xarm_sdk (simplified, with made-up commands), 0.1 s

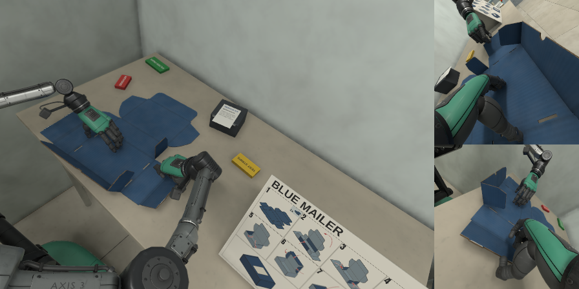R 475 -231 41, 1 7 -100, 5 100 7, 27, tips 17 18 106, 16 76 107, 6 44 74, -10 40 67, -21 39 60. L 476 80 15, 1 -4 -100, -9 99 -4, 96, tips 15 15 122, 21 -106 124, 4 -105 125, -13 -107 122, -28 -104 102. Base. Camera 137 -512 775, 59 25 -76, 52 -84 13
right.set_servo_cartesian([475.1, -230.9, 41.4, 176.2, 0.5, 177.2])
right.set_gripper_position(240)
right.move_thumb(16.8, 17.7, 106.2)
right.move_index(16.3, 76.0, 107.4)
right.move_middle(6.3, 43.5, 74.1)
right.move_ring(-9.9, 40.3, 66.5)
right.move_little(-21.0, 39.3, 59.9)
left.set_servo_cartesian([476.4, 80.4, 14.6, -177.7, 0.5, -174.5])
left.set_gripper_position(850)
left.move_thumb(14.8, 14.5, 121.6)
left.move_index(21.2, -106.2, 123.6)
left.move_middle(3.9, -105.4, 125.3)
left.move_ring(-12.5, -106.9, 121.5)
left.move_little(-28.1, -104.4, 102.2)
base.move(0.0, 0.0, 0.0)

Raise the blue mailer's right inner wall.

right.set_servo_cartesian([477.4, -223.2, 39.2, 175.7, 0.0, 177.4])
right.set_gripper_position(193)
right.move_thumb(15.7, 22.0, 103.3)
right.move_index(16.3, 76.1, 107.4)
right.move_middle(6.3, 43.5, 73.4)
right.move_little(-20.7, 39.3, 60.0)
left.set_servo_cartesian([475.3, 80.7, -6.5, -179.1, -0.6, -174.3])
left.set_gripper_position(797)
left.move_thumb(13.2, 7.3, 123.2)
left.move_middle(-0.1, -109.5, 127.0)
base.move(0.0, 0.1, 0.0)
